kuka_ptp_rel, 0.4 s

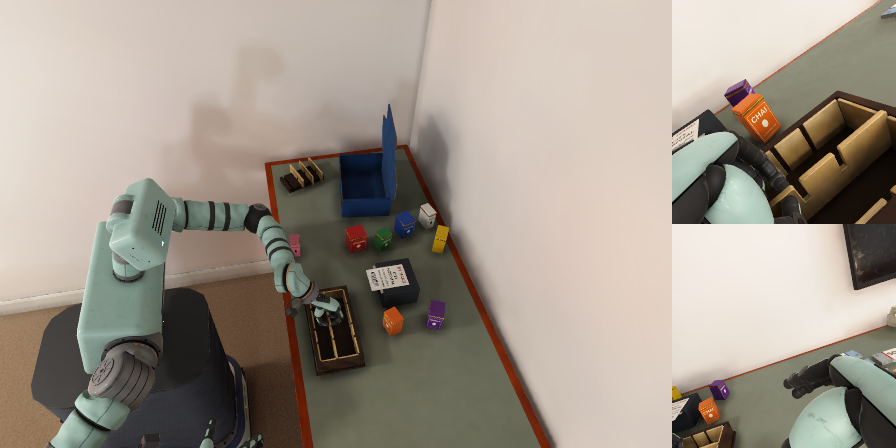R joints -44 50 86 138 137 -60 69, 313 -390 1039, 43 77 -46, 87 -49 0, 81, tips 13 -10 103, 18 89 104, 3 90 105. L joints 80 27 -58 99 61 -93 109, 561 -78 807, 1 -28 -96, -99 10 -4, 0, tips 16 -31 91, 16 -44 92, 6 -38 52. Torso joints 127. Base. Camera 452 -696 1956, 13 65 -75, 98 -20 0

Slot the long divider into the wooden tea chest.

R: PTP_REL {A1 0.04, A2 -0.03, A3 -0.06, A4 -0.07, A5 0.05, A6 -0.05, A7 -0.08}
L: PTP_REL {A1 -0.34, A2 -0.30, A3 -0.30, A4 -0.48, A5 -0.76, A6 0.62, A7 -0.25}
L: GRIP(0.3)
L: SET_thumb({thumb_x 0.0, thumb_y 9.0, thumb_z 4.0})
L: SET_index({index_x -2.0, index_y -8.9, index_z 5.1})
